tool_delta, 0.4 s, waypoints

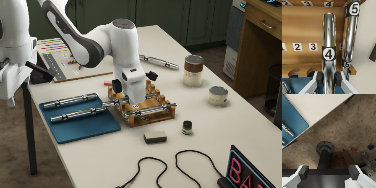R -304 665 1103, 0 100 0, -17 0 -99, 80. L -2 852 1396, 10 99 -1, 41 -5 -91, 24. Camera 924, 2 51 86, 100 -5 0

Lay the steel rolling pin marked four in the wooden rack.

R499500500 L561501506498501500476
